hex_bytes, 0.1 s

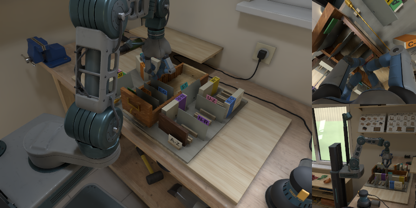R 12 465 715, 4 100 -4, 69 0 72, 0, tips 0 -9 157, 21 0 124, 0 7 156, -21 0 124. Base. Camera 604, 1 65 76, 100 -2 0

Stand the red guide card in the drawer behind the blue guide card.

7FA80581A7FC814801FFF800800800800800800800800800800800800800800800
